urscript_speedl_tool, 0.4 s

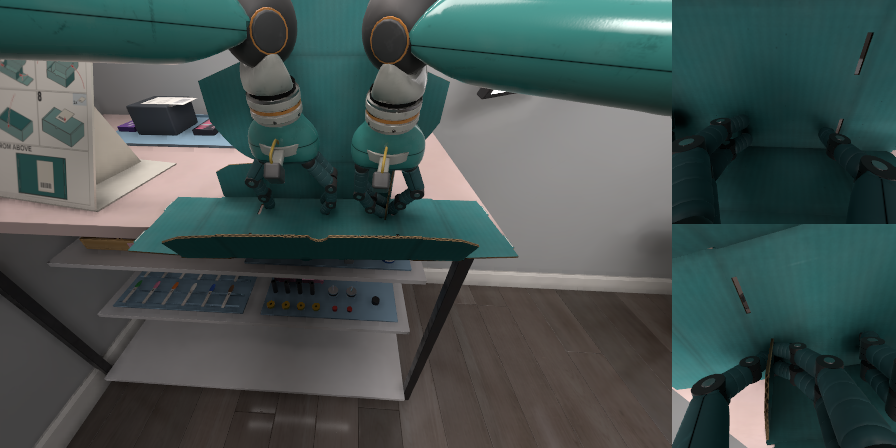R 70 229 344, 4 97 26, -98 0 18, 0, tips 0 -21 144, 12 -5 143, -12 -6 142. L -63 228 353, 4 97 22, -100 3 6, 75, tips 0 47 146, 12 -45 146, -12 -43 146. Base. Head 0 38. Camera 1048, 0 61 79, 100 0 0

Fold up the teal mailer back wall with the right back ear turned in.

speedl(in_tool([0.000, 0.000, 0.000, 0.00, 0.00, 0.00]), a=5) # right
rq_move(255) # right
set_thumb([0.000, 0.000, 0.000]) # right
set_index([0.000, 0.000, 0.000]) # right
set_middle([0.000, 0.000, 0.000]) # right
speedl(in_tool([0.001, -0.001, -0.002, 0.00, 0.00, 0.00]), a=5) # left
rq_move(144) # left
set_thumb([0.000, 0.003, 0.000]) # left
set_index([0.000, 0.005, -0.001]) # left
set_middle([0.000, -0.004, 0.000]) # left
set_base([0.000, 0.000, 0.000])
set_head([0.00, 0.00])
